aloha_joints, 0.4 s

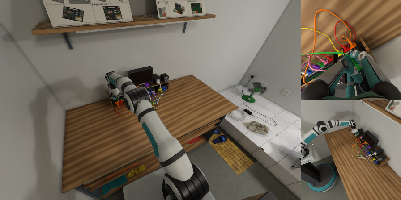R joints -9 61 47 -2 56 6, 845 117 152, 26 2 -96, 96 6 27, 27, tips 0 28 100, 9 -3 148, 12 14 148, -11 14 148, -9 -3 148. Torso joints 683. Base. Camera 20 154 835, 67 -30 -68, -41 -91 0
[-0.156, 1.067, 0.822, -0.030, 0.983, 0.104, 0.17, 0.000, 0.028, 0.100, 0.009, -0.003, 0.148, 0.012, 0.014, 0.148, -0.011, 0.014, 0.148, -0.009, -0.003, 0.148, 0.683, 0.000, 0.000, 0.000]

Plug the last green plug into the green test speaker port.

[-0.155, 1.089, 0.780, -0.030, 1.002, 0.103, 0.07, 0.000, 0.028, 0.100, 0.001, 0.000, 0.143, 0.004, 0.009, 0.145, -0.003, 0.008, 0.143, 0.000, 0.000, 0.143, 0.683, 0.000, 0.000, 0.000]
